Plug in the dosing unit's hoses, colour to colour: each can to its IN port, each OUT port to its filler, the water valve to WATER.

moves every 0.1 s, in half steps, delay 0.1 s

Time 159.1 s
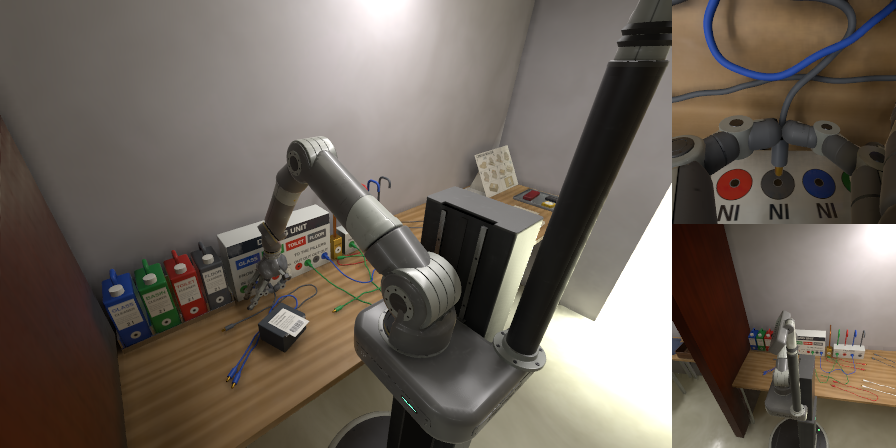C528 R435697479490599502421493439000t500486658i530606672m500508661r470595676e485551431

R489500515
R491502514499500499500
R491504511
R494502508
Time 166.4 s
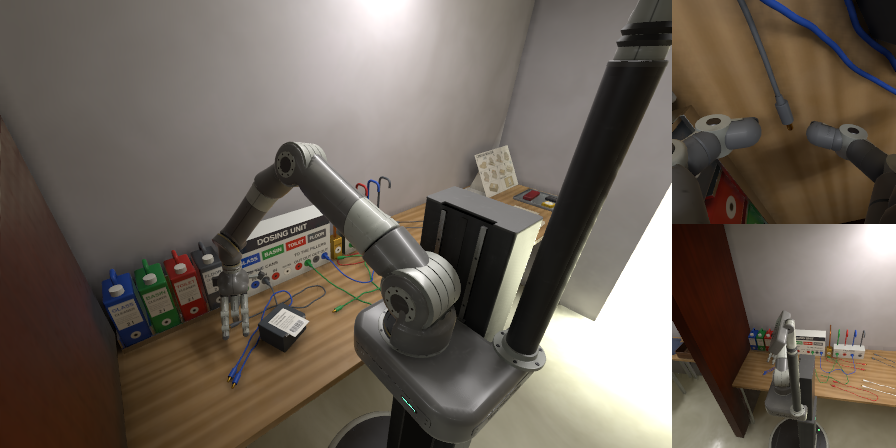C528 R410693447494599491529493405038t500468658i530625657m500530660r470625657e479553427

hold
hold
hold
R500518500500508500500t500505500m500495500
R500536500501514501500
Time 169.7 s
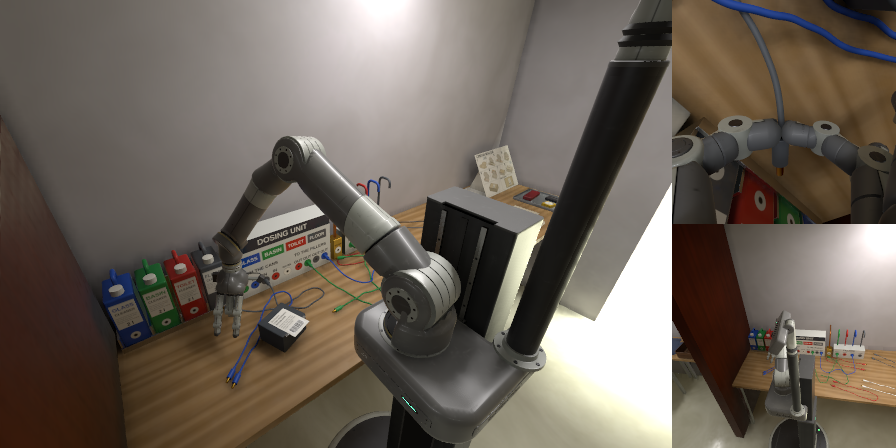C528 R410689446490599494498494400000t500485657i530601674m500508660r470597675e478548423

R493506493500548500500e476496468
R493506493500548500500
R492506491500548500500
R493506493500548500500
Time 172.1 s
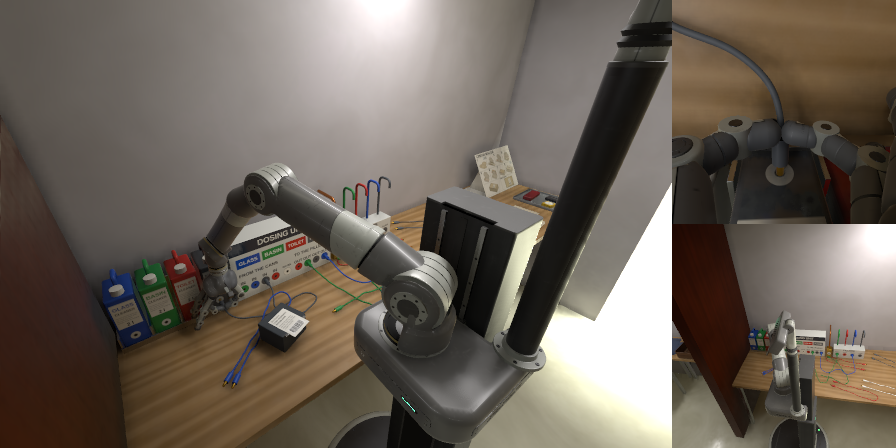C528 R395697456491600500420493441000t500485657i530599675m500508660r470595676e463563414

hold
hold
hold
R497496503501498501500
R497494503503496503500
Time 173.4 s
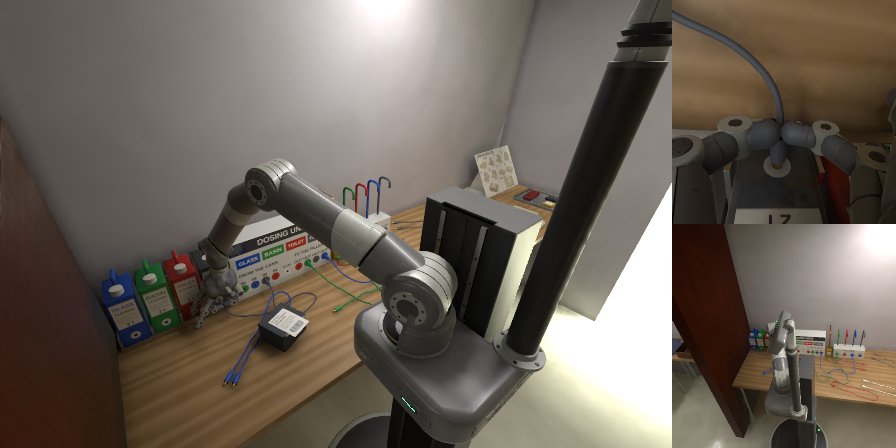C528 R394696456487599504424493435000t500485658i530599675m500508661r470595676e464560413

R485484516507496505500
R484486515505496506500
R481486517
R479486522504496504500t500519488m500472479
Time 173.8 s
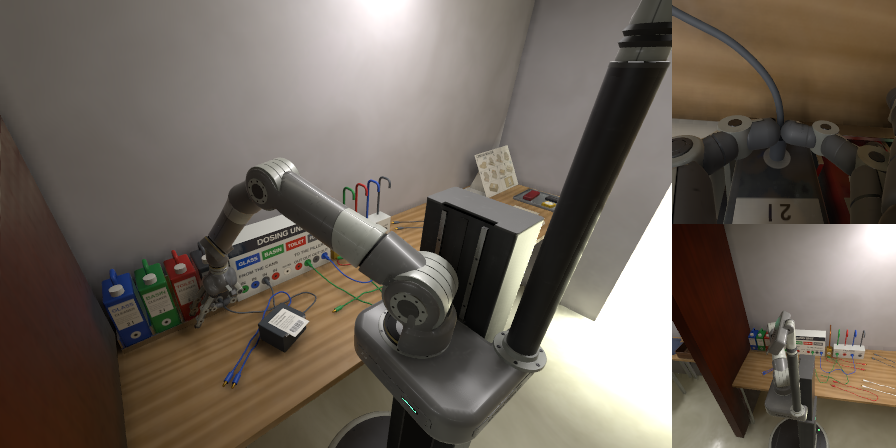C528 R394695457485599506426493433000t500485659i530599675m500508661r470595676e464559414

hold
hold
hold
R482486519506496503500
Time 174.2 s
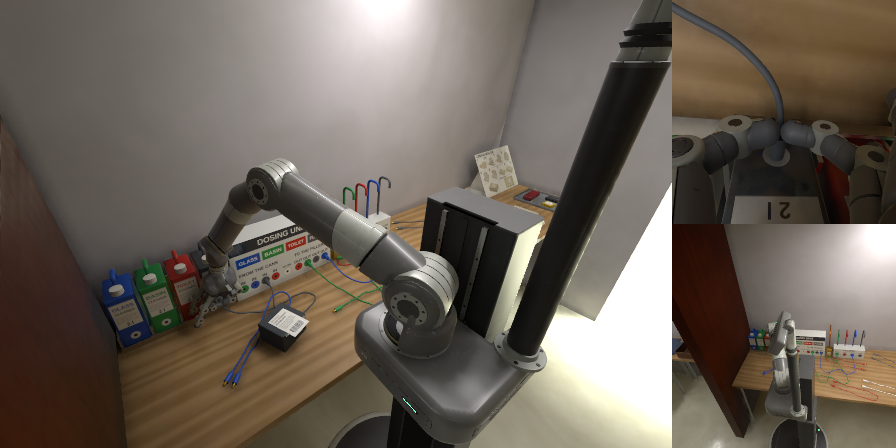C528 R393695458485599505426492433000t500485659i530599675m500507661r470595676e464560414

hold
hold
R488488514
R493492507
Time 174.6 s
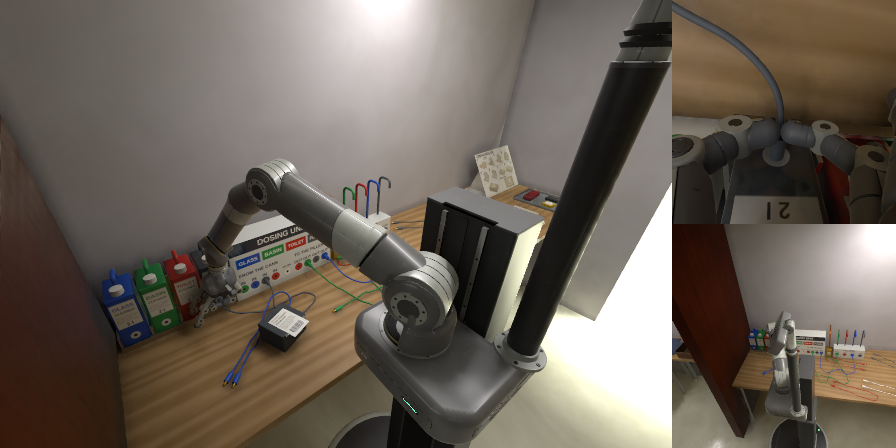C528 R393695458485599506427493432000t500485659i530599675m500507661r470595676e464560414

R499496501
R502498496
R503500494
hold
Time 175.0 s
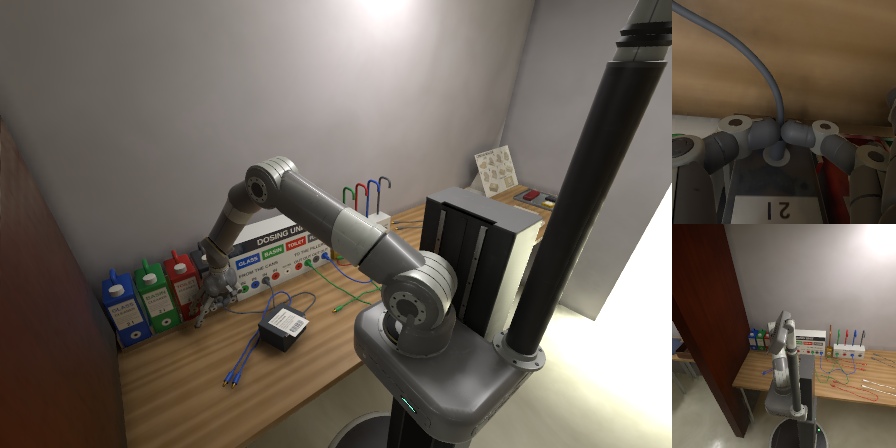C528 R393695458484598507427493432000t500485659i530599675m500507661r470595676e464558413

hold
R503498497t500519487
Rt500512491i500506496m500482486r500508497
R500498497t500497498i500518488m500504495r500520489
Rt500485500i500519488m500520499r500523486
Rt500482500i500516489m500523499r500519488
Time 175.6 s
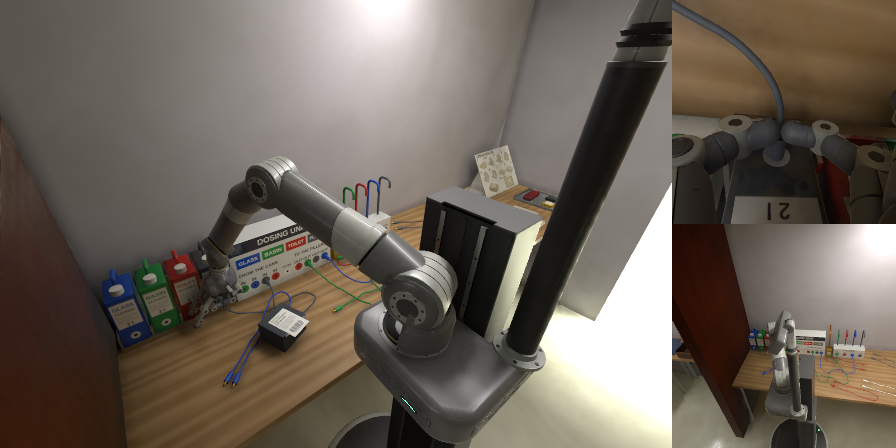C528 R393695458484598507427493432000t500484659i530604672m500508660r470602673e464559413

R503496497t500484501i500512490m500520502r500514489
R507484496t500492500i500506494m500509500
R510466493t500498500i500505496
R515456489499502501500t500500499i500503497
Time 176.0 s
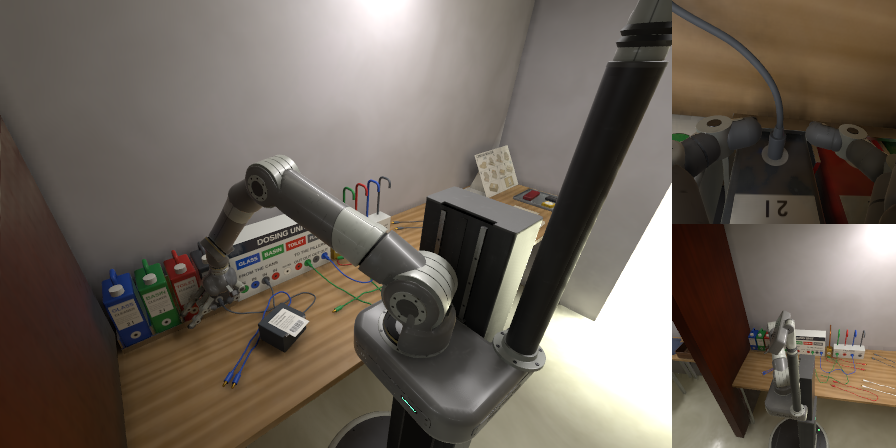C528 R394693457484598507428493431039t500468659i530619662m500530660r470623658e465557413

R522456480m500499500
R539454465494506500500i500505496
R554452449492510500500i500503497
R564450440492510500500
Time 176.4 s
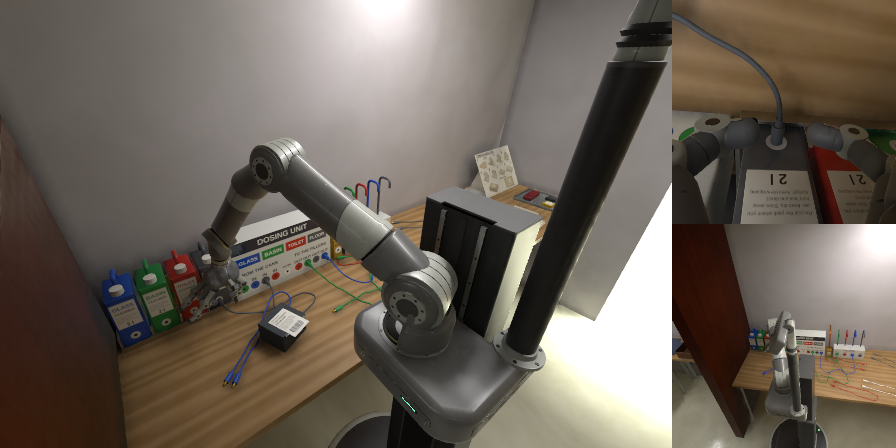C528 R398685453483598507427492432039t500468658i530619662m500530660r470624657e470545410

R564452440490510501500i500505496
R551462452492510500500i500503497
R534476469494506500500i500506494
R516488482
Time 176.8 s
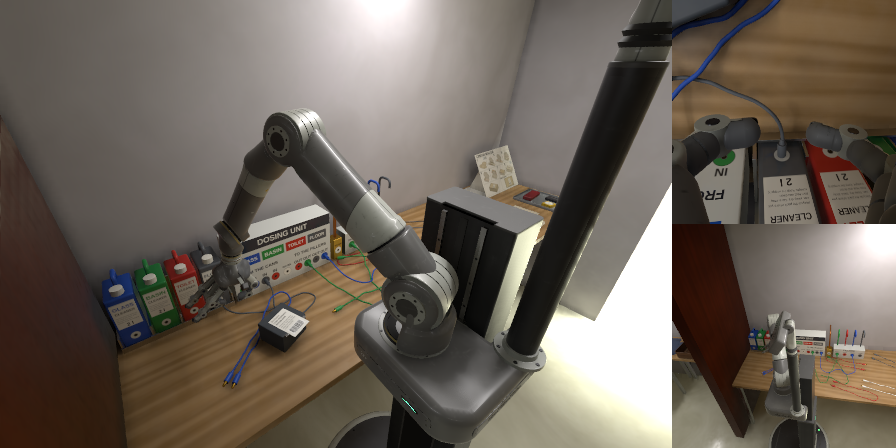C528 R412673440482598502421487440038t500468658i530620661m500529660r470624657e480530405

Ri500505496
hold
R500502500499500499500i500505496
Ri500504496
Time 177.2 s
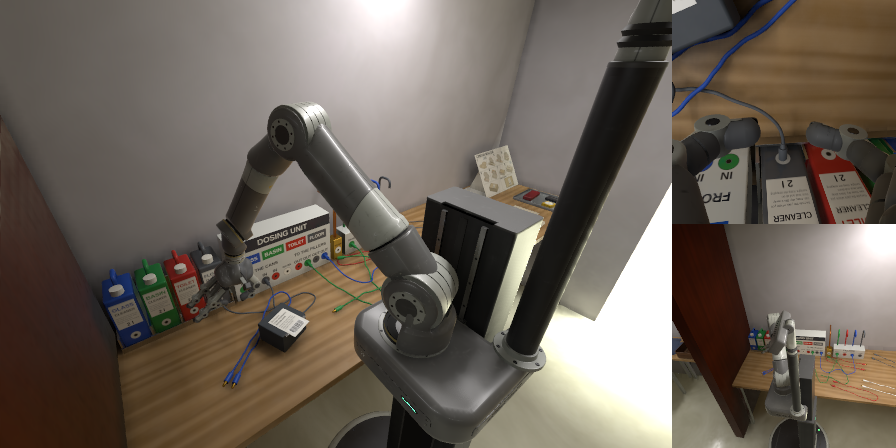C528 R414672438482598501421486441038t500468658i530621660m500529660r470624657e482528405

R500500497500498500500
R501502489500488500500
R501504477500474500500i500501499
R502506466500456497500
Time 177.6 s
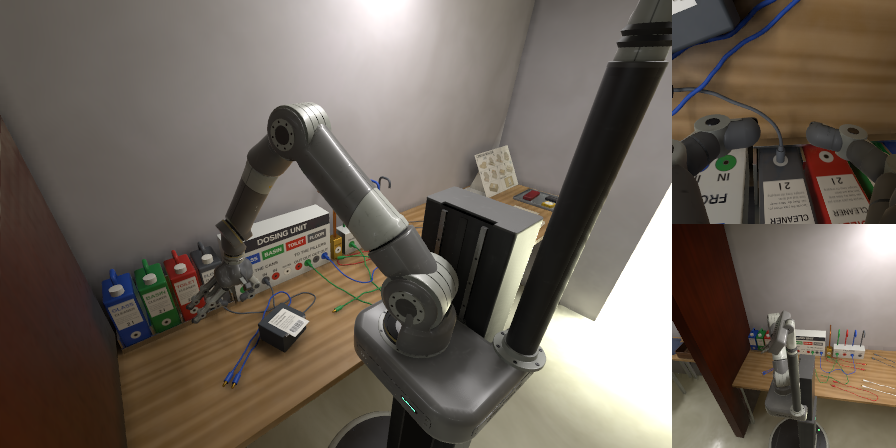C528 R414672437482598500422486439038t500468658i530624657m500529660r470624657e482528405

R501508456500442497500
R500510446501436499500
R501512445501432499500
R501510445501430499500e493508504
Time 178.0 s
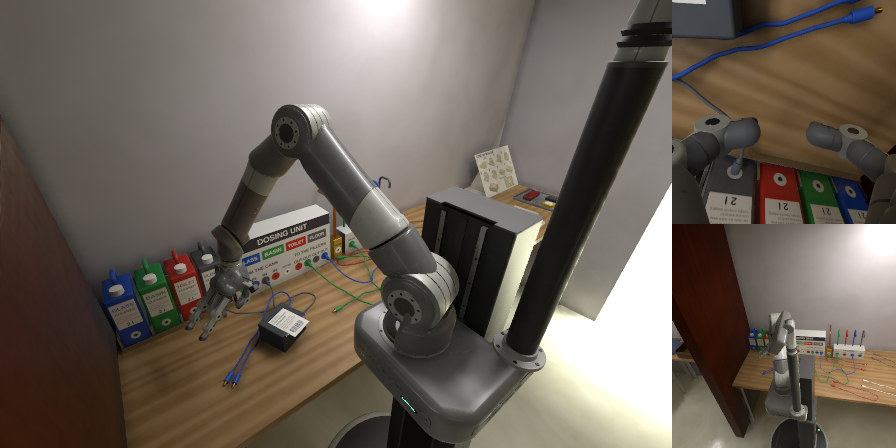C528 R415674427485599494455487412038t500468658i530625657m500529660r470624657e484529408

R501510445503432497500e490508501
R502512442503432497500e491510502
R501512445501432499500e490510501
R501510445501432499500
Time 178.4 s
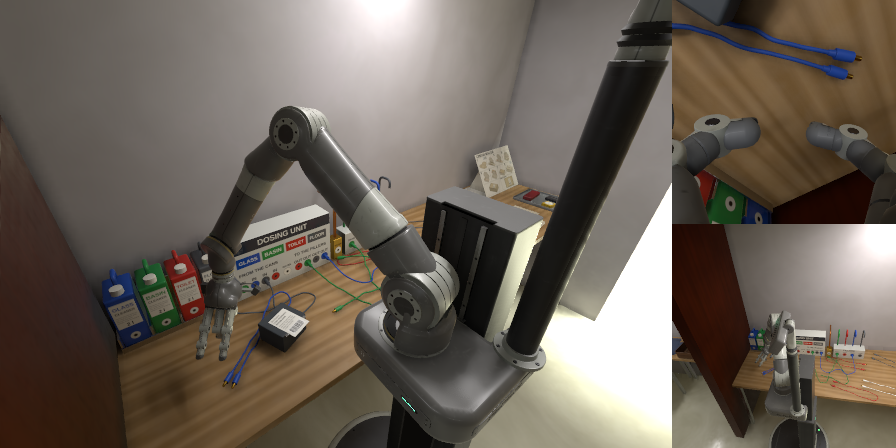C528 R415677414492599489507490401038t500468658i530625657m500529660r470624657e482531409

R501510445503432500500
R503512444503432500500
R503512444503432500500
R500510443503432500500
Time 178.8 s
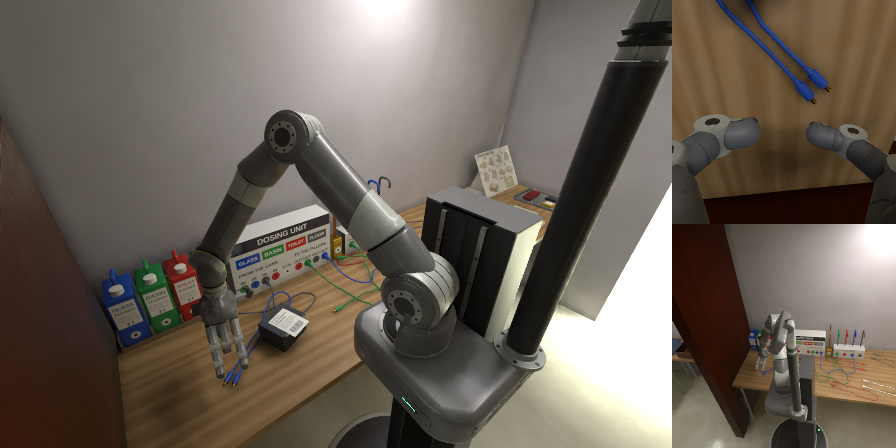C528 R416679402498599489557492418038t500468658i530625657m500529660r470624657e479533408

R500514446501434501500
R501532456501446501500
R500552470501462501500
R499554484500480500500
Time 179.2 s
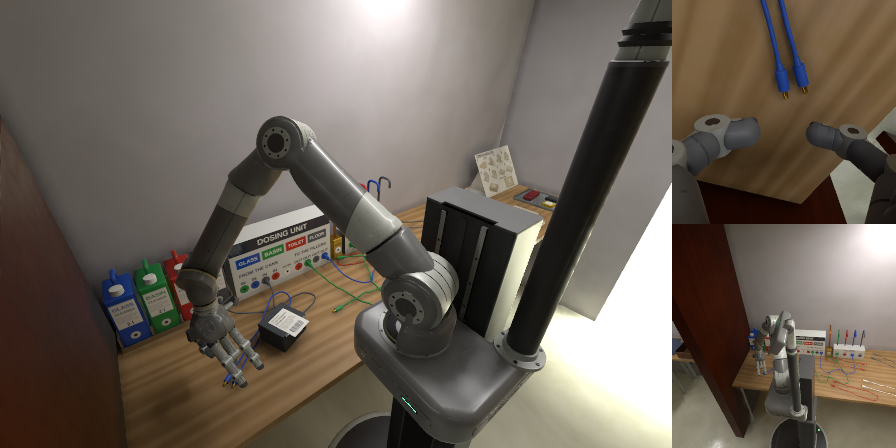C528 R416683390503600491589493455038t500468658i530625657m500529660r470624657e475537406

R500544494
R503522500
R501506501
hold
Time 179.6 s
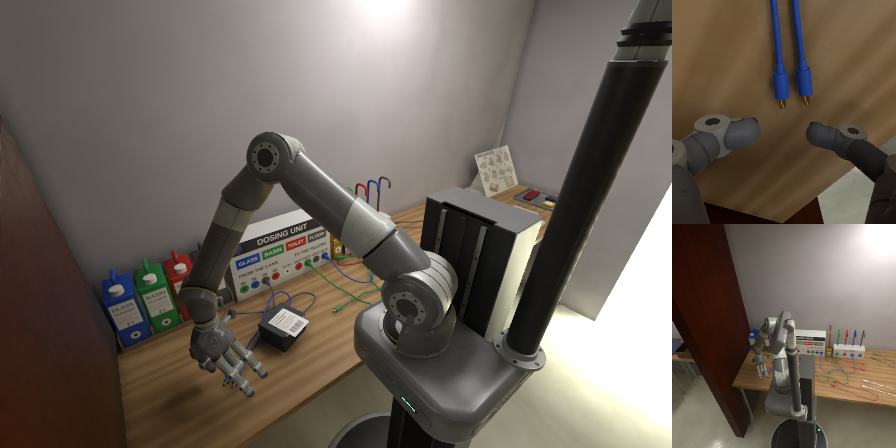C528 R416693388504599491593493464038t500468658i530625657m500529660r470624657e470543406

R500500500
R500500500500502500500t500505500m500496500
R500504497500508500500
R500510497500512500500t500505500m500496500
R502514496500516500500t500504500m500496500
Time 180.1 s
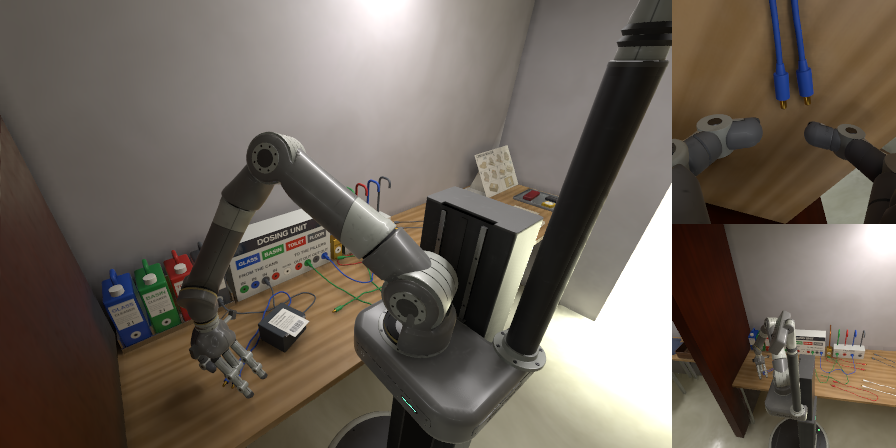C528 R416693388503600491592493462035t500469658i530625657m500528660r470624657e469543406

R500514497500518500500m500496500
R502514496497518500500t500503500m500496501
R502514496497518500500t500503500
R500516497500518500500t500500499m500498499
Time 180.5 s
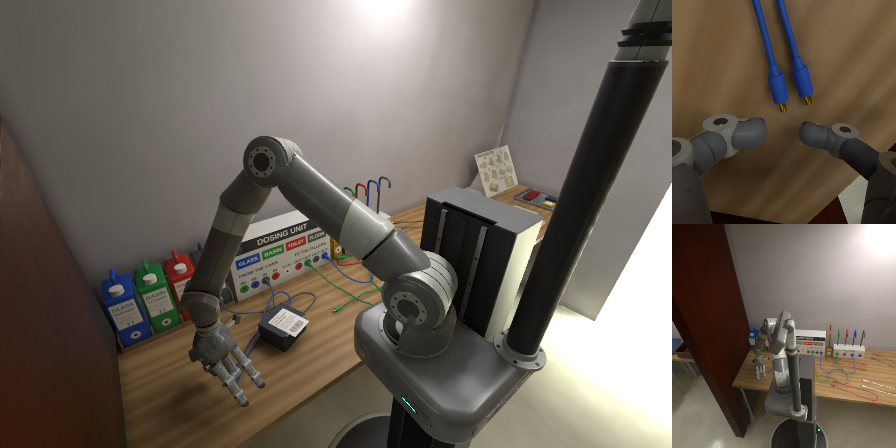C528 R416696387502599490586493449025t500474658i530625657m500522660r470624657e468545406

R500516497500516500500t500506497i500495504m500489495r500496504
R502518496499516501500t500501499i500499501m500496498r500500501
R501522499499514501500t500506497i500495504m500490496r500495504
R501528499500508500500t500500501i500502498m500505503r500501499
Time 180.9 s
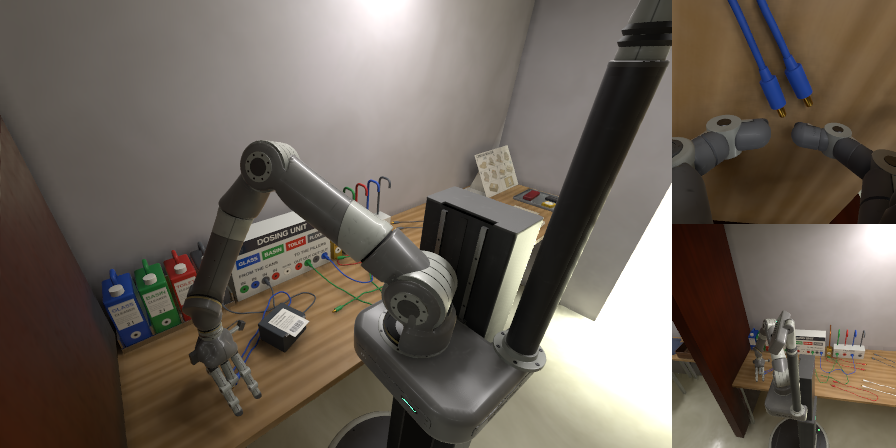C528 R416700387500599489578493438014t500477657i530622659m500515657r470623658e466547405

R500528497i500502498m500506503r500503497
R499518499r500503497
R500506503r500505496
R501498516500496500500r500505496
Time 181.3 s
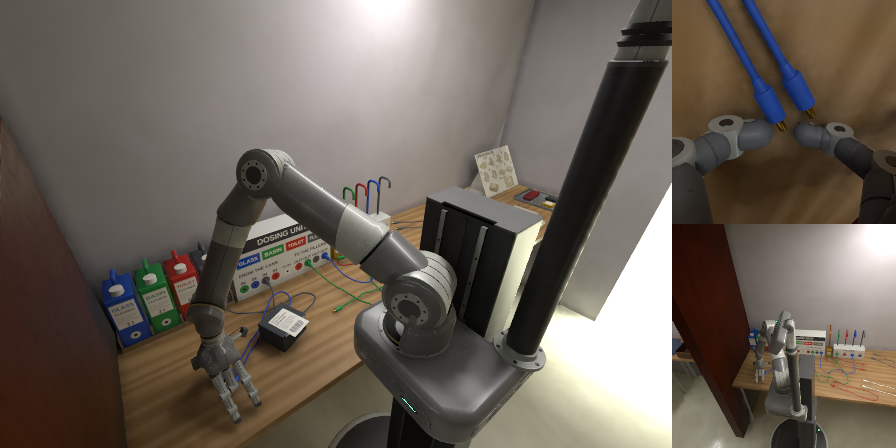C528 R416706386500599489576492435018t500478657i530624657m500519660r470621661e464551405

R501498526500492500500r500505496
R497500530500488500500r500503497
R492500526500486500500
R486500521500488500500r500501499
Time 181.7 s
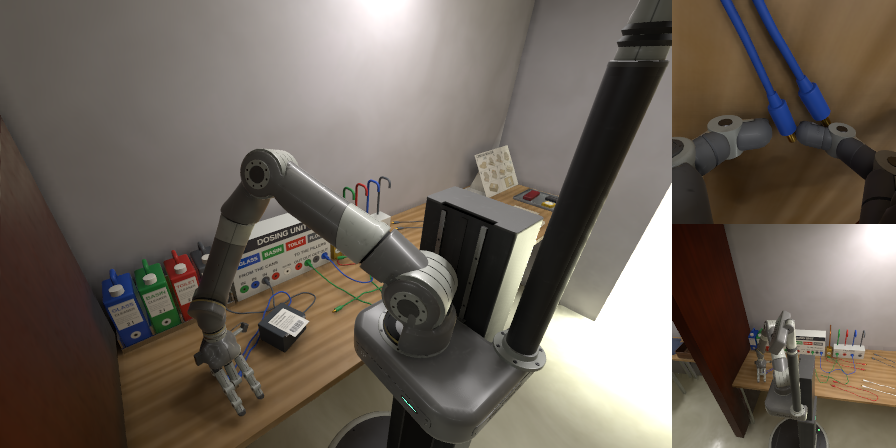C528 R416706391501599489579492440020t500478657i530624657m500520660r470624658e465551408

R485500519500488500500r500504497
R488500519500488500500
R495500521500488500500r500502498
R497500521500488500500
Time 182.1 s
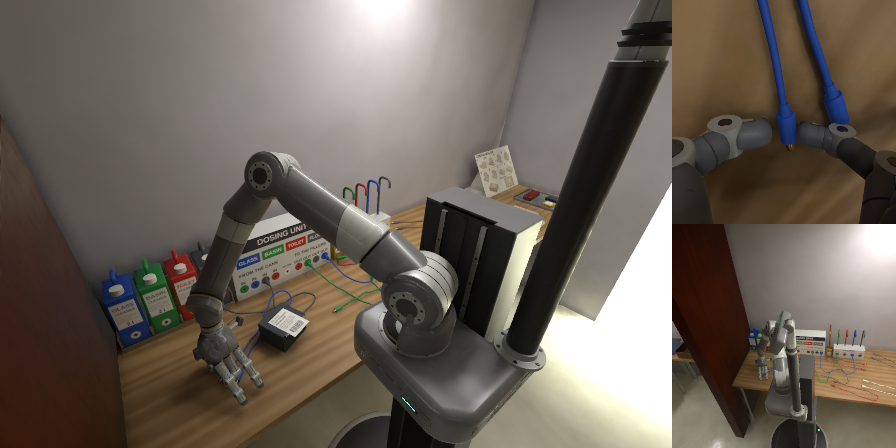C528 R413706396502599489585492448020t500477657i530624657m500521660r470624657e466554412

R499500517500490500500
R499500511
hold
hold
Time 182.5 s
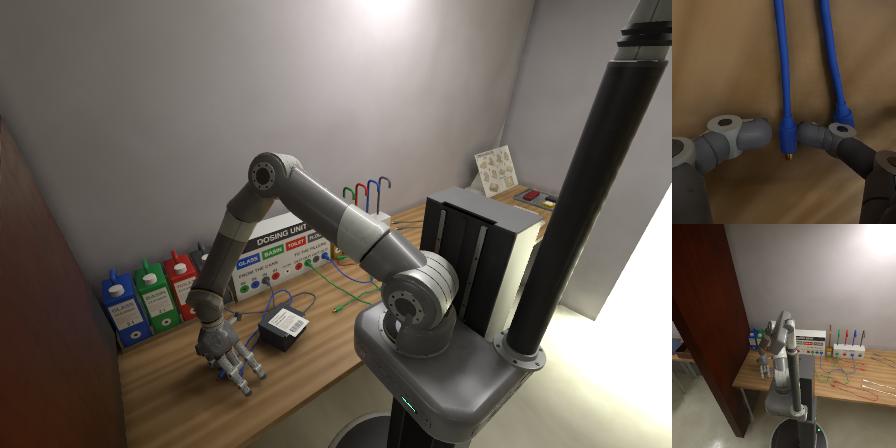C528 R413706399503599489588492454020t500477657i530624657m500521660r470625657e467555414

hold
R503500503500498500500t500505500m500495500
R505500506500494500500
R507500507500494500500m500495500
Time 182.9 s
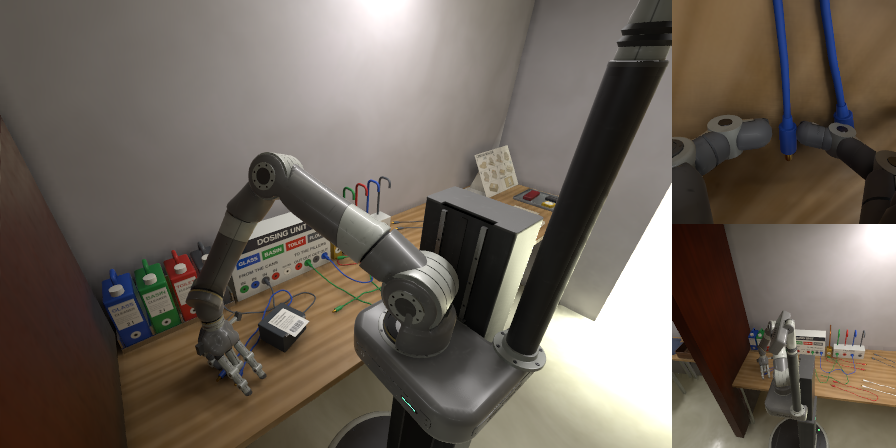C528 R413706400503599489589492454019t500478657i530624657m500520660r470625657e467555414

R507500507500496503500t500503500m500495500
Rt500503500m500495500
R504500502500500500500t500500499m500497498
Rt500505497i500497503m500490494r500494505
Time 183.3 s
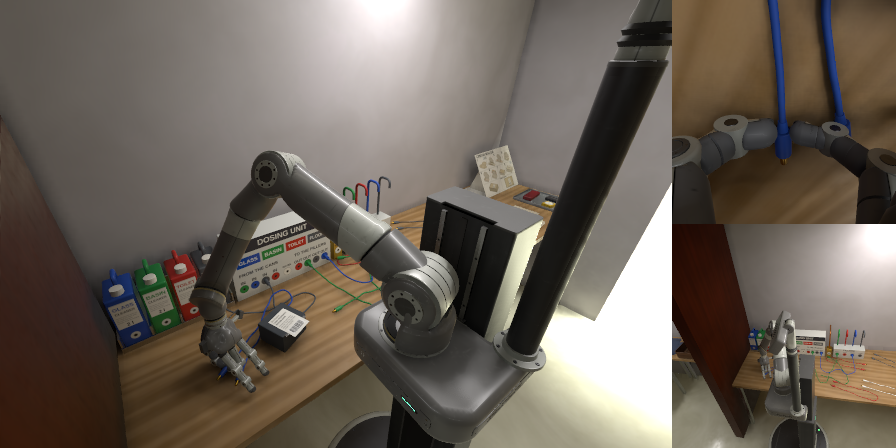C528 R414706401502599489590493457010t500482658i530624657m500515660r470625657e468555416

R500502500t500507495i500493506m500487491r500493506
Rt500504497m500493496r500493506
Rt500505498i500492506m500492497r500492506
Ri500492506r500492506
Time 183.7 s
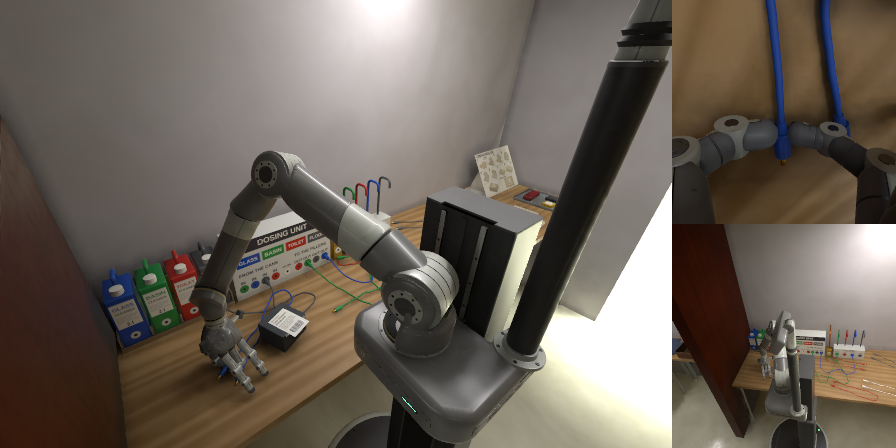C528 R414706401503599489590493457007t500482657i530619661m500513659r470619662e468555416

Ri500492506r500492506
Rt500506498i500492505r500492505
Ri500492505m500492496r500492505
R500496500t500507497i500492505m500490495r500492505
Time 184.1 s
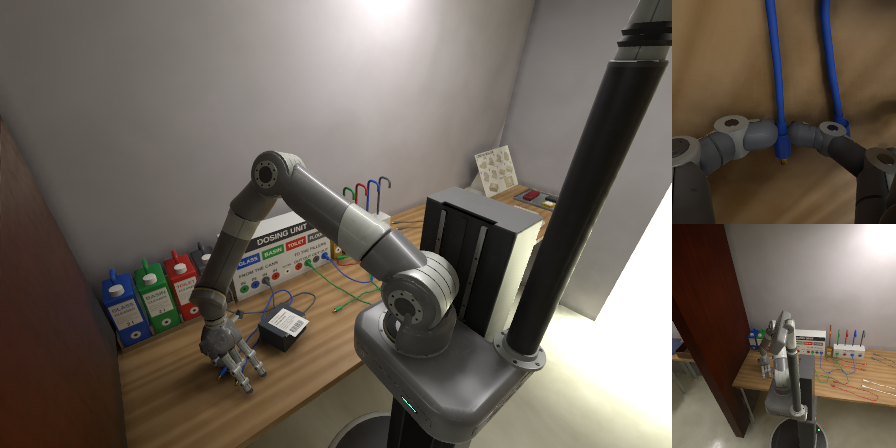C528 R414706401503599489590493457007t500482657i530610668m500513660r470610669e468555416

R500476500t500508496i500492505m500487493r500492504
R500450500t500510494i500492505m500484490r500494503
R497428500499504499500i500492504m500485491r500495502
R490422501497512497500t500508496m500488494r500495502
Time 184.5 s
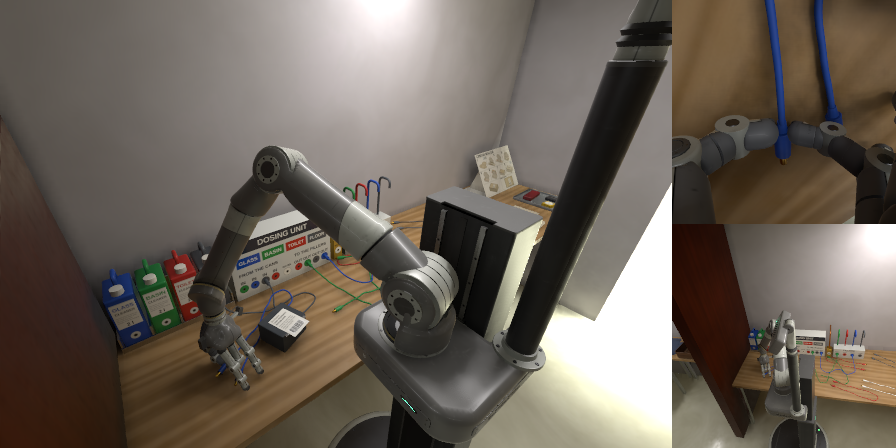C528 R414700401503599489590493457007t500483658i530601673m500513660r470600674e470551415

R477444504496528493500t500509495m500485492r500495502
R464472508493540490500t500511494i500497501m500482490
R457490509491546490500t500512492m500480487
R458496511488550489500t500514491m500478485
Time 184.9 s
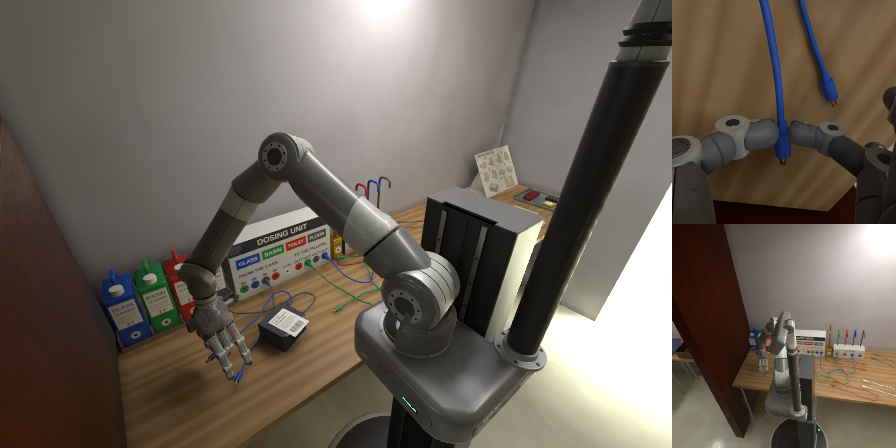C528 R410688402505599485579487440007t500483658i530596676m500513660r470595676e473546414

R460498509488550492500t500516490m500476483
R460500509489548494500m500474482
R460500509488548495500
R460498509488548495500
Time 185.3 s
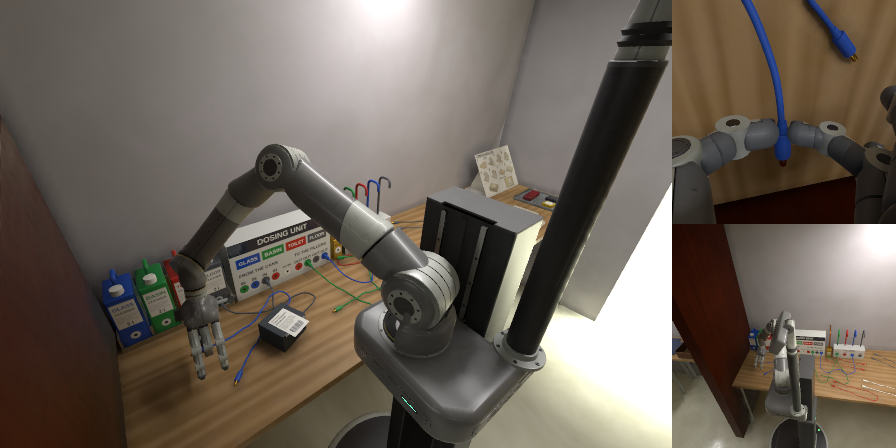C528 R400687404504597475550476417006t500483658i530594676m500513660r470595676e470553417

R458496511486548496500
R460498509485550498500
R460498509486550499500
R460498509487548501500
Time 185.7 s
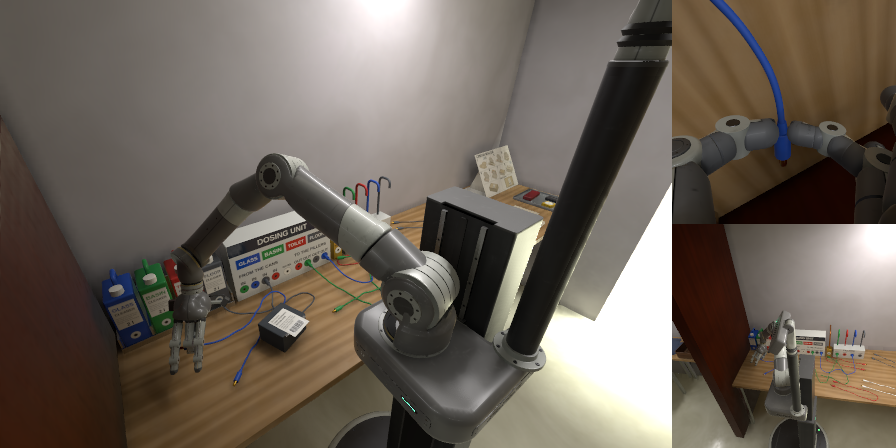C528 R391687406496593464515465407006t500483658i530594676m500513660r470594676e469558420

R460498509487548504500
R461498511486548505500
R461498511487548506500
R460498509487550506500
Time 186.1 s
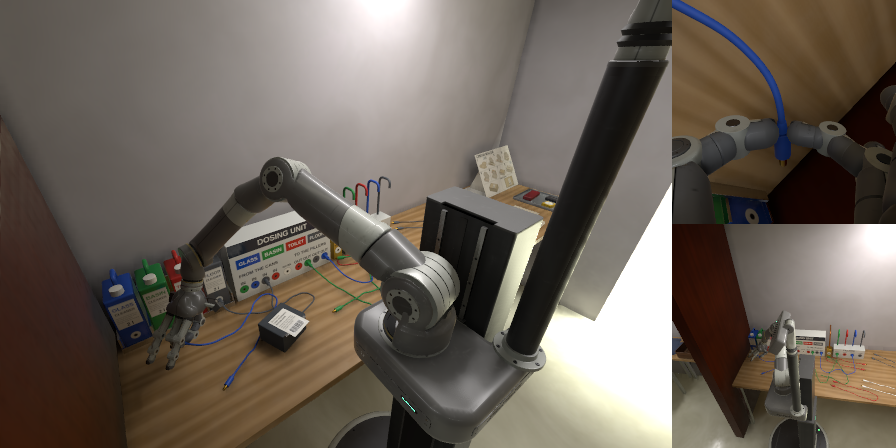C528 R383686408483590460484457411006t500483658i530594676m500513660r470594676e470561423

R461498508488550508500
R461498511490548509500
R461496511490548509500
R460500512491544511500
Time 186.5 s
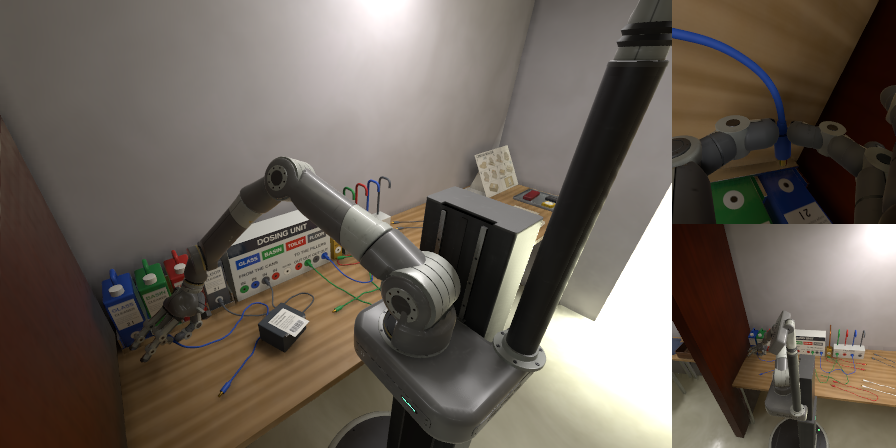C528 R372686410461584462452447430006t500483658i530594676m500513660r470594676e472562426

R458510525494534508500
R457518539497522506500
R463520539498510504500
R473518533500504503500
